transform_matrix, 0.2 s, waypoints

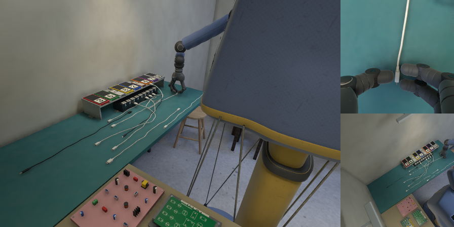R 617 -612 18, 0 0 -100, 99 -13 0, 10, tips 0 -17 159, 15 15 160, -15 15 160. Base. Camera -7 686 629, 40 -77 -49, -87 -49 5
matrix: 0.126 0.992 -0.004 0.617 0.992 -0.126 0.003 -0.612 0.002 -0.004 -1.000 0.018; gripper: 0.010; thumb: 0.000 -0.017 0.159; index: 0.015 0.015 0.160; middle: -0.015 0.015 0.160
base: 0.000 0.000 0.000

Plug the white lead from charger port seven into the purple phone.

matrix: 0.136 0.991 -0.001 0.618 0.991 -0.136 0.002 -0.613 0.002 -0.001 -1.000 0.011; gripper: 0.005; thumb: 0.000 -0.014 0.158; index: 0.015 0.013 0.160; middle: -0.015 0.013 0.160
